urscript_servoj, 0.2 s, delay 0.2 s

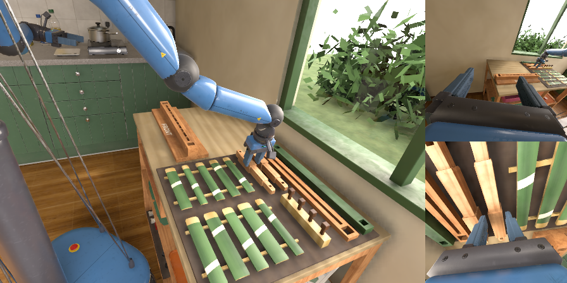R joints 50 31 41 15 -75 -104, 446 -560 54, 16 19 -97, -77 64 0, 40. L joints 50 25 71 83 -107 94, 528 418 347, 54 -83 -14, -84 -55 0, 94. Torso joints 832. Base. Camera -319 -737 589, 78 35 -52, 45 -89 7
servoj([0.8665, 0.5410, 0.7131, 0.2640, -1.3059, -1.8147]) # right
rq_move(146) # right
servoj([0.8709, 0.4394, 1.2321, 1.4516, -1.8755, 1.6332]) # left
rq_move(0) # left
set_torso([0.832])
set_base([0.000, 0.000, 0.0000])

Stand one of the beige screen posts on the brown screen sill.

servoj([0.8662, 0.5786, 0.5982, 0.2689, -1.2292, -1.8357]) # right
set_base([0.000, 0.000, 0.0003])
